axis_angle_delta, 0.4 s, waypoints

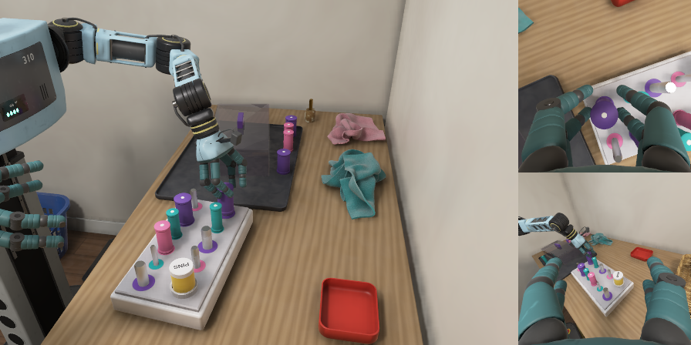R 426 -321 323, 60 76 -26, 74 -65 -17, 112, tips 19 -66 131, 19 66 131, -19 66 131, -19 -66 131. L 580 44 137, 40 -14 -91, -34 -94 0, 31, tips 19 24 131, 19 -23 131, -19 -25 132, -19 25 131. Base. Camera 864 -713 682, -23 82 -53, 96 27 -1

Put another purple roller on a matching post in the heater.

right position: 0.0 0.0 0.0
left position: 0.0 0.0 -1.0; rotation: -0.56 0.33 0.76 0.5; gripper: 5.0; thumb: 0.0 1.0 0.0; index: 0.0 -1.0 0.0; middle: 0.0 0.3 -0.3; ring: 0.0 -0.1 -0.2
base: 0.0 0.0 0.0
